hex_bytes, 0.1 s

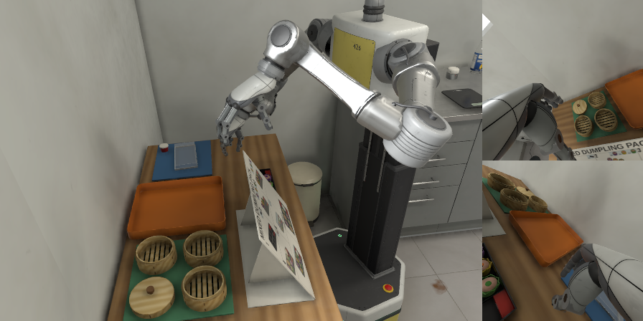R -85 806 1311, -1 100 -1, -88 -1 -47, 24, tips 14 23 134, 16 78 136, 7 47 80, -11 44 71. L -15 439 812, 0 100 0, 92 0 38, 104, tips 9 10 133, 25 -112 135, 7 -113 135, -11 -113 131. Base. Camera 1769, -3 55 84, 100 6 0

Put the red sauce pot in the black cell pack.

72A89D8057FF7FF8ECC63800800800800800800800800800800800800800800800800800800000800800800800800800800800800800800800800800800
